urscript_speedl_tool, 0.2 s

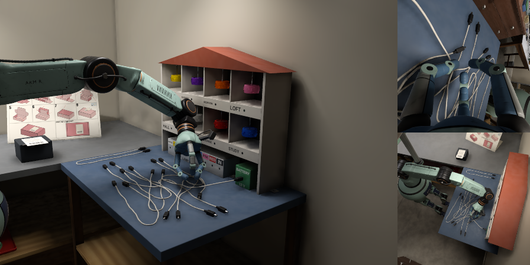R -17 395 1038, 14 66 -74, -79 -37 -48, 22, tips 0 -19 146, 17 9 147, -17 10 147. Base. Camera 454, 0 24 97, 100 -1 0

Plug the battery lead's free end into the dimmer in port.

speedl(in_tool([-0.009, -0.009, 0.029, -0.04, 0.04, 0.01]), a=5)
rq_move(216)
set_thumb([0.000, 0.000, 0.000])
set_index([0.000, 0.000, 0.000])
set_middle([0.000, 0.000, 0.000])
set_base([0.000, 0.000, 0.00])
